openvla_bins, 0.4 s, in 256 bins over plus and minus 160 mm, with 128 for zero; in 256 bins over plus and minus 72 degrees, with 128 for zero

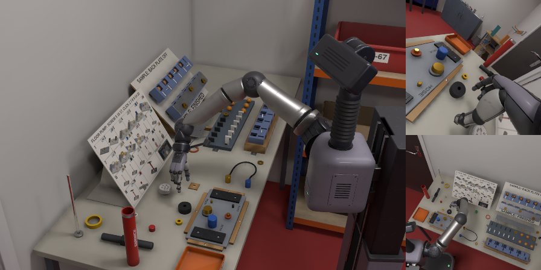R -69 175 1695, 14 88 46, -39 47 -79, 41, tips 13 3 105, 13 75 106, 5 37 62, -8 33 55. Base. Camera 1126, 0 -85 -53

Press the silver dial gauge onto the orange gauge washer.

90 125 157 133 124 136 135 129 125 128 128 131 128 128 128 130 128 128 129 128 128 128
